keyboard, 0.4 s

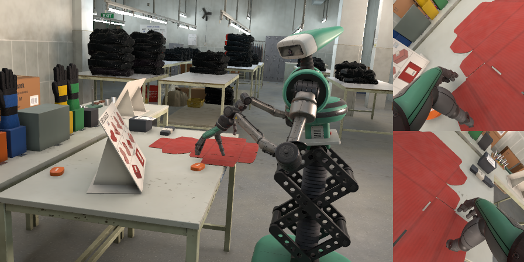R 198 481 2194, 7 100 -1, -98 7 20, 80, tips 15 4 125, 21 93 125, 4 105 125, -12 89 122, -28 91 108. L 91 484 1764, 7 100 -1, 94 -7 -33, 96, tips 15 12 123, 21 -106 124, 4 -103 126, -13 -107 122, -28 -104 102. Base. Camera 1305, 1 21 98, 100 -5 0

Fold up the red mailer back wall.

R> d1 f2 s64 j1 x15 index 0 -3 0 middle 0 -12 0 ring 0 -7 0 little 0 -7 2 L> a26 r1 s6 i3 e15 j2
